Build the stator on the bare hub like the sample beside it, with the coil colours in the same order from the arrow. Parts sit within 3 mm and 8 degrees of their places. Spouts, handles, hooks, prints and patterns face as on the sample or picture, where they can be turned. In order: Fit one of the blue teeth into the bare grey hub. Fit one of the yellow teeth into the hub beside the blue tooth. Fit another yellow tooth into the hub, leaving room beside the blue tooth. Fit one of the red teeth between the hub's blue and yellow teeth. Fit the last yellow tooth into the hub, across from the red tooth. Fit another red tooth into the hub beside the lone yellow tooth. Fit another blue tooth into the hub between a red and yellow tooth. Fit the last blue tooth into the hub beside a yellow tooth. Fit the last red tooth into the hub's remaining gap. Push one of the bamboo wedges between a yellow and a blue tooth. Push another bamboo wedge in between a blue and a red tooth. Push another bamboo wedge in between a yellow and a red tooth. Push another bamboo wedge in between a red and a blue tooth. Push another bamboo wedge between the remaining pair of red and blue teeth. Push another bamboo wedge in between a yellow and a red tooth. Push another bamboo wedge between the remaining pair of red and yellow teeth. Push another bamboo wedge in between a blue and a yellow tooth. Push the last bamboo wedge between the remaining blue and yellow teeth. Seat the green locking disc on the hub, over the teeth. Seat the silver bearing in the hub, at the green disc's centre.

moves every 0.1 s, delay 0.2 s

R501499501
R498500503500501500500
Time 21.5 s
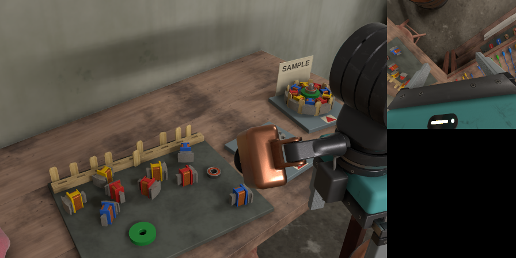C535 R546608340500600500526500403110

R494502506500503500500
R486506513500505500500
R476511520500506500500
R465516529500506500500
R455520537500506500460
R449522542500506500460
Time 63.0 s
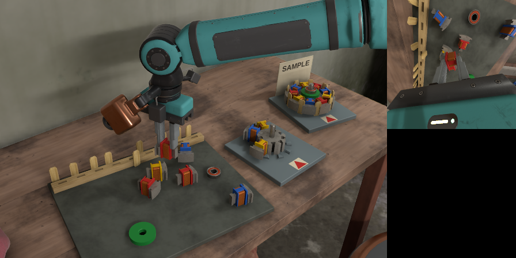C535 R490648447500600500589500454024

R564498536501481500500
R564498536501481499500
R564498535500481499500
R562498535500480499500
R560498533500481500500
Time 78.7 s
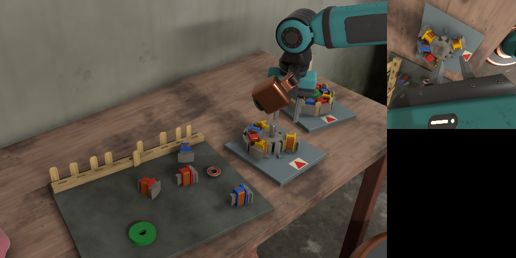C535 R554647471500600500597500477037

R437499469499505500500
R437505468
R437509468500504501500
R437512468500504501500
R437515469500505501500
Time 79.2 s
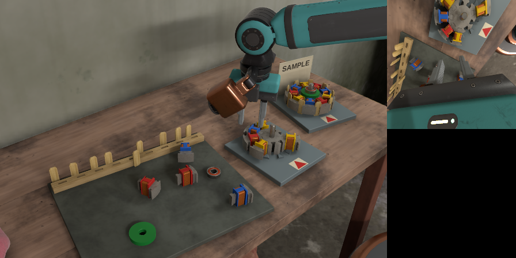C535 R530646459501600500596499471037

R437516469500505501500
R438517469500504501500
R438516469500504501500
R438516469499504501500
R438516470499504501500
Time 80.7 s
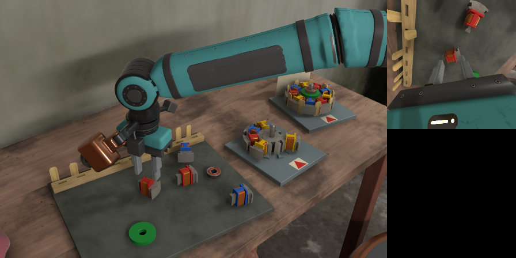C535 R473661432500600500590500456037

hold
R501505500
R501510500
R501514500
R501512500
R501508500
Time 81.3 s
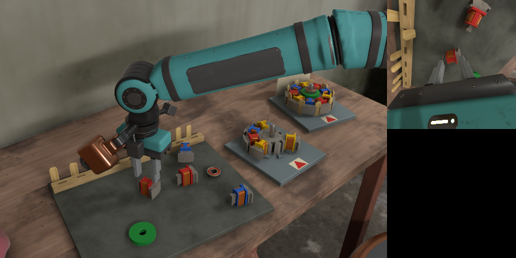C535 R473664432500600500590500455037

hold
hold
hold
R501499499500500500463
hold
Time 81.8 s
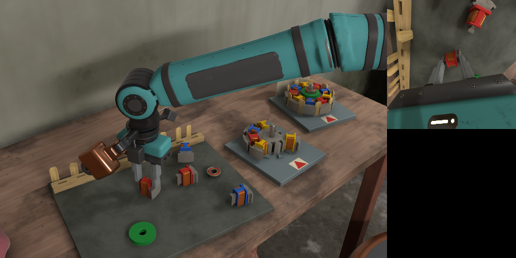C535 R473667433500600500590500455037

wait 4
R501496499
R501490499
R502480500
R503468500500501500500
R509461503500503500500
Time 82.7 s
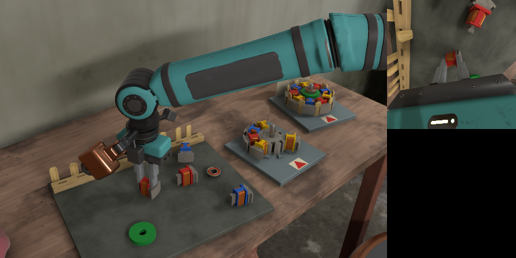C535 R473666432500600500590500455024

R518459507500505500500
R533465513500506500500
R548473519500507500500
R560482524500507501500
R567489527500508500500
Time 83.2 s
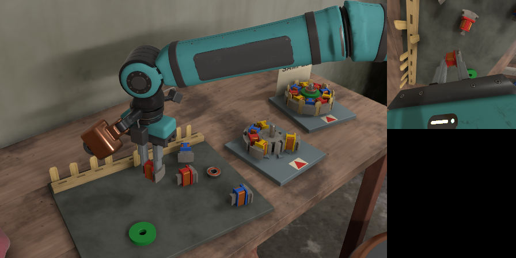C535 R479653435500600500587500451024

R569493528500508500500
R570496528501508500500
R570497528501507500500
R571497528501507500500
R571497528500507499500
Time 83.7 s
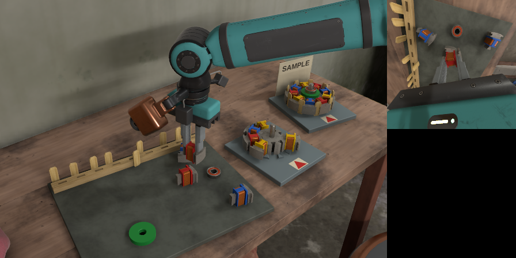C535 R505650446499600500582500442024

R570497528500508499500
R570498528500508499500
R570499528500508500500
R569502528500507500500
R566504527500507500500
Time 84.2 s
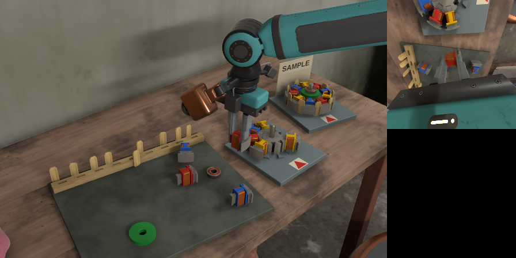C535 R532649457500600500575500434024

R559508524501507499500
R549511520501507499500
R536513514501508499500
R522513509500508500500
R512509504500506500500
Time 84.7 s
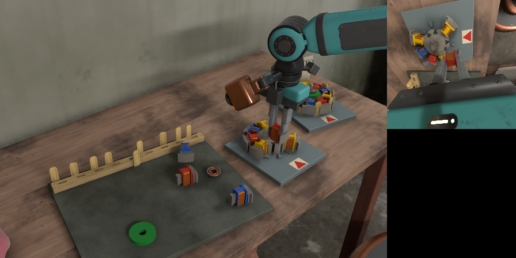C535 R556653466500600500568500427024

R506505501500504500500
R503501500
hold
hold
hold
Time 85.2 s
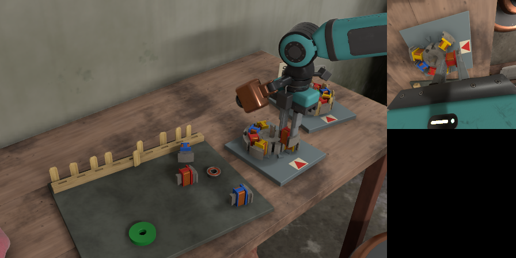C535 R560656468500600500563500422024

R501500500
R501501500
R501503500
R501504500
R501505500
R501505499
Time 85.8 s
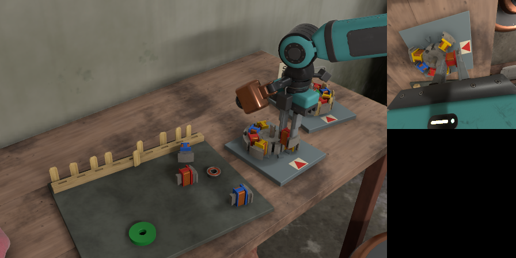C535 R560657468500600500563500422024

R502505499
R502507499
R501509499
R501511499
R501513499
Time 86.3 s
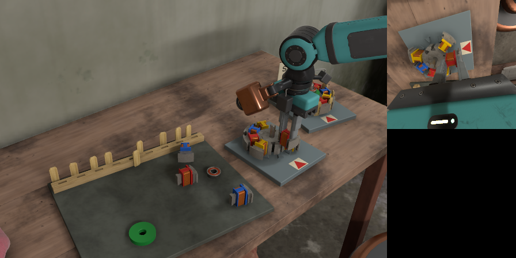C535 R560658468499600501563501422024

R501499500500500500500
R501498500499500499500
hold
hold
hold
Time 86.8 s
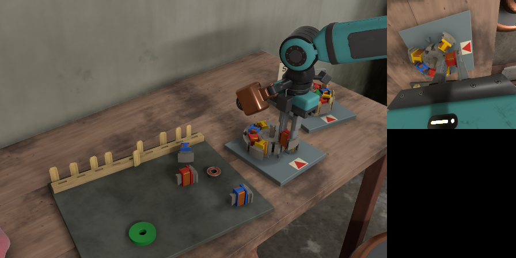C535 R560658468500600500563500422024

hold
R502495499
R501493499
R501492499
hold
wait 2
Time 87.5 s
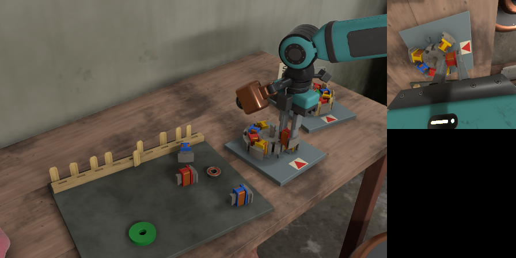C535 R560657468500600500563500422024

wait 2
R502500499
R502502499
R502504499
R501505499
R501506499
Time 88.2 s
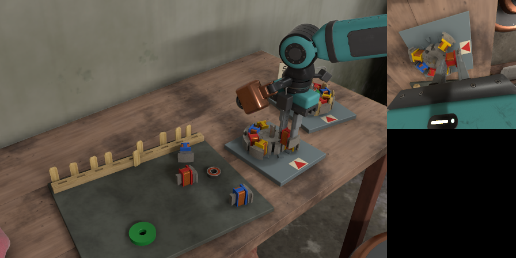C535 R560657468500600500563500422024

R501506499
R502506500
R502505500
R501505500
R501505499
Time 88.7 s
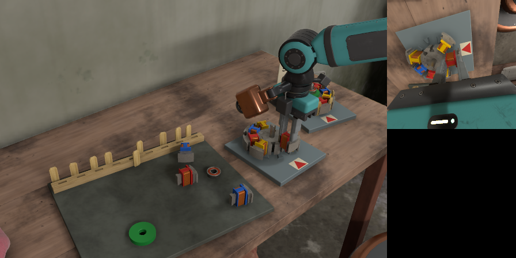C535 R560661468500600500563500422024

R501506499
R501507499
R501507500
R501508500
R501508500
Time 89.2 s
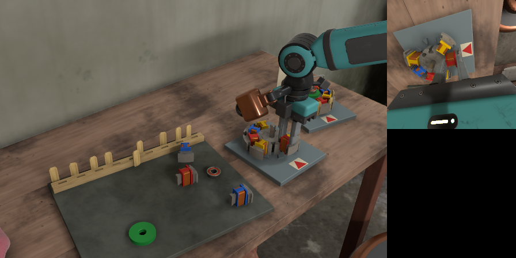C535 R560663468500600500563501422024

R502508499
R502507499
R502507499
R501507500
R501506500
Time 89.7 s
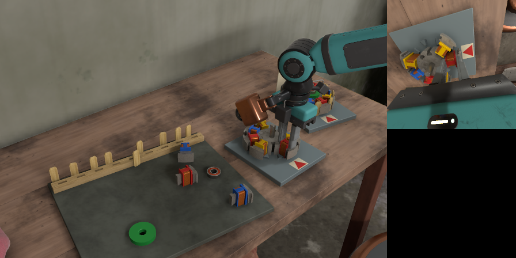C535 R560666468499600500563501422024

hold
hold
hold
R501502500
R501500500500500500513
R502499500
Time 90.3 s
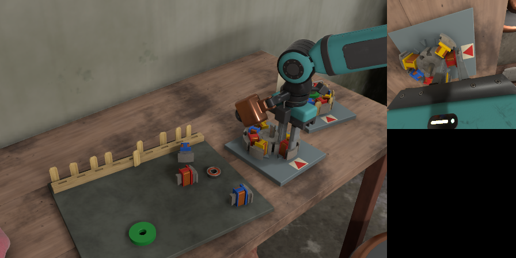C535 R560666468500600500563500422024

hold
hold
R501497499
R500493499500503500500
R500487499500507500500
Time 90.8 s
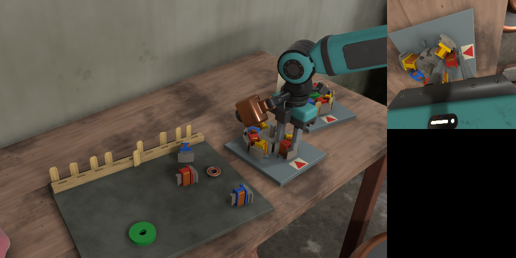C535 R560666468500600500563500422037

R497476500500510500500
R493467499500511500500
R485462499500511500500
R475464498500511500500
R461474498500511500500
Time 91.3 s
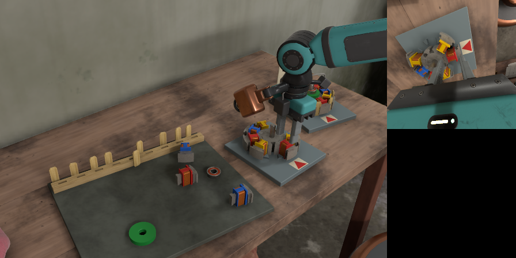C535 R558658468500600500554500416037

R450486497500511500500
R440498497500511500500
R436505496500512500500
R434510496500512501500
R433511496500512501500
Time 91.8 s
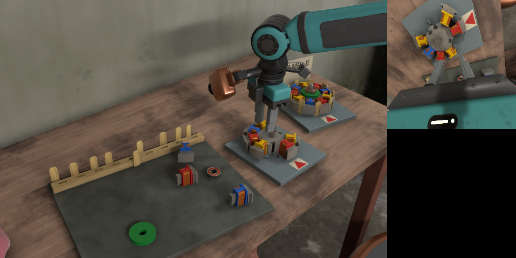C535 R539652467501600500540500408037

R432512496500511501500
R432512496500511501500
R436512496500511501500
R441511496500511501500
R450510497500511501500
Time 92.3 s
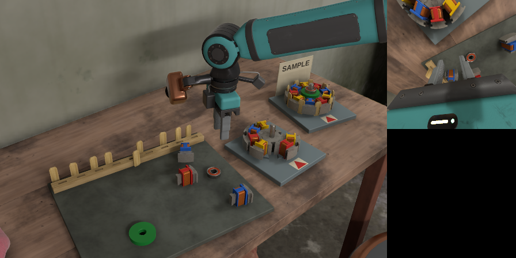C535 R512657466500600500525500403037

R459508497500511500500
R471506498500511500500
R481504499500511500500
R490502499500508501500
hold
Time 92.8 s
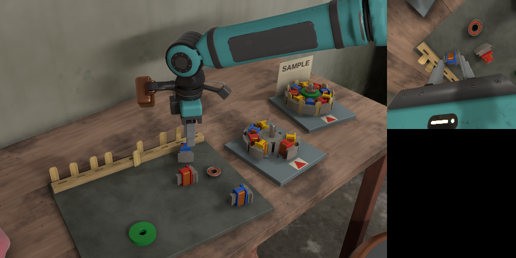C535 R496661465501600500510500400037

hold
hold
hold
R502504500
R502510500500499500500
R502513500
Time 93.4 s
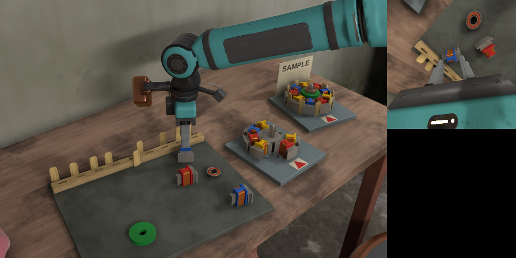C535 R495662465500600500506500400037

R501513499
R501508499
R501504499
hold
hold
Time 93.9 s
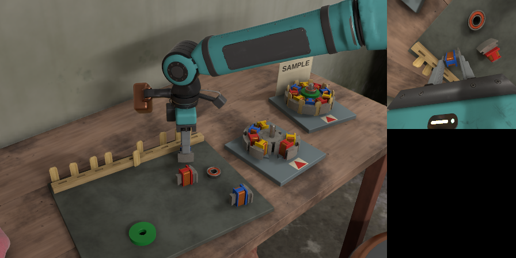C535 R495666465500600500507500400037

R501499500500500500463
hold
hold
hold
hold
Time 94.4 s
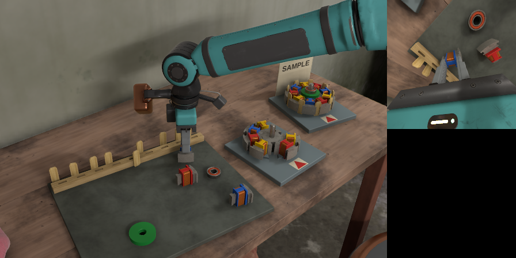C535 R495667465500600499507500400024

hold
R501496499
R501491499
R501480499
R503465499
R508454500500501500500
R516446500500502500500
R529448500
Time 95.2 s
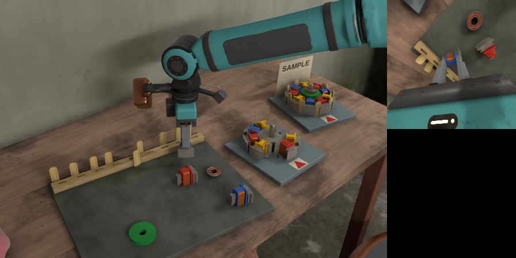C535 R495659465500600500507500400024

R543457500500502500500
R557470499500502500500
R566483500500502500500
R571492499500502500500
R573498499500502500500
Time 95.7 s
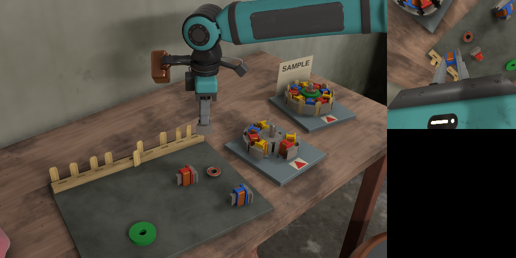C535 R512644465500600500504500400024

R574501500500502500500
R573504499501502500500
R568508500501502500500
R559513499501502500500
R545519500500502500500
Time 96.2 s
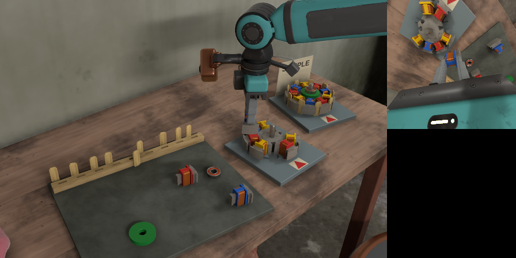C535 R540645465499600500501500400024

R529524499
R516524500
R507520499
R503512499
R502506499
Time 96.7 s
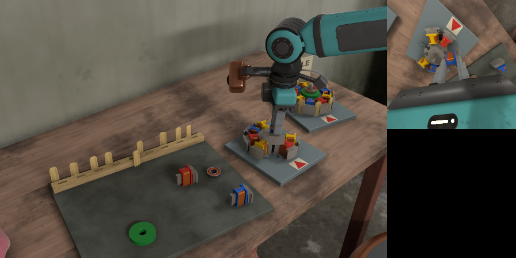C535 R552654465499600500499500400024

hold
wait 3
R501499499
R501501499
R501503499
R501504499
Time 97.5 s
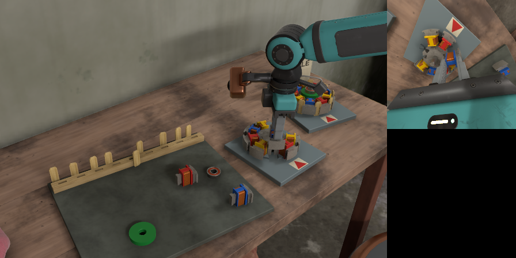C535 R552656465500600500499500400024

R501504499
R501505499
R501505499
R501505499
R501505500
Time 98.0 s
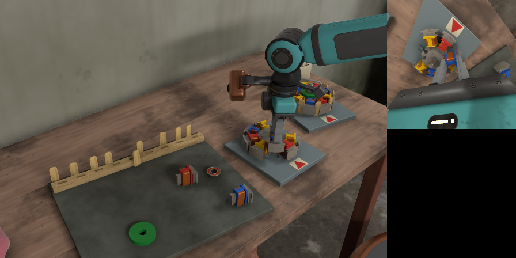C535 R552659465499600500499500400024

R501505500
R501505500
R501505499
R501506499500500500500
R501506499
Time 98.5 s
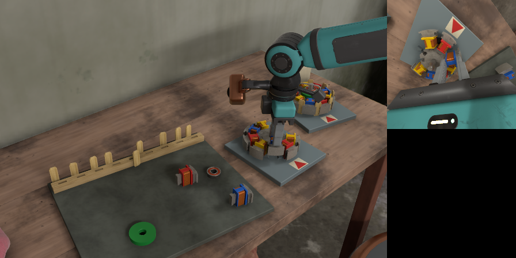C535 R552661465500600500499500400024

R501507499
R501506499
R501506499
R501506500
R501507500
